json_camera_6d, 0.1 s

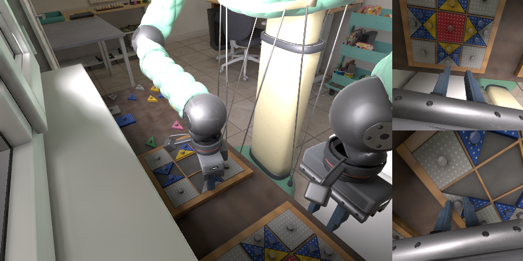R 34 132 596, 7 79 61, -21 -59 78, 22. L 221 146 396, 7 79 61, -42 -53 73, 28. Base. Camera 502, -7 -79 -60
{"right": {"position": [0.034, 0.132, 0.596], "rotation": [-0.975, 0.187, -0.124, -0.212, -0.585, 0.783], "gripper": 0.022}, "left": {"position": [0.221, 0.146, 0.396], "rotation": [-0.903, 0.306, -0.301, -0.425, -0.529, 0.735], "gripper": 0.028}, "base": [0.000, 0.000, 0.000]}

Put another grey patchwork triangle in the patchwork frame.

{"right": {"position": [0.034, 0.133, 0.596], "rotation": [-0.974, 0.187, -0.124, -0.212, -0.585, 0.783], "gripper": 0.027}, "left": {"position": [0.221, 0.146, 0.396], "rotation": [-0.903, 0.306, -0.301, -0.425, -0.529, 0.735], "gripper": 0.028}, "base": [0.000, 0.000, 0.000]}
